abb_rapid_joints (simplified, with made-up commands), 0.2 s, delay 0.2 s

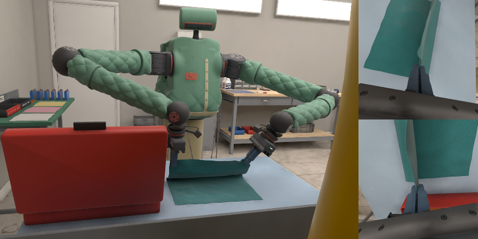R joints 94 51 -112 113 -88 76 146, 668 -240 103, -16 -1 -99, 98 8 -16, 2. L joints 69 46 -84 109 99 -60 -33, 683 64 101, -14 -56 -81, -99 1 16, 2. Torso joints 757. Base. Camera 1623 -450 504, -95 23 -22, 22 97 4
T_ROB_R: MoveAbsJ [93.6,50.7,-111.7,112.7,-87.6,76.5,145.7], v10, fine, tool0;
T_ROB_R: g_MoveTo 1.9;
T_ROB_L: MoveAbsJ [68.5,46.4,-83.9,109.5,98.5,-60.1,-33.0], v10, fine, tool0;
T_ROB_L: g_MoveTo 2.3;
Set_torso [757.1];
Set_base [0.0,0.0,0.0];

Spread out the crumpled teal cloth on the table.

T_ROB_R: MoveAbsJ [91.5,46.5,-111.4,103.9,-84.0,78.6,143.6], v200, fine, tool0;
T_ROB_R: g_MoveTo 0.0;
T_ROB_L: MoveAbsJ [68.2,42.6,-83.8,100.3,104.0,-63.0,-36.1], v200, fine, tool0;
T_ROB_L: g_MoveTo 0.0;
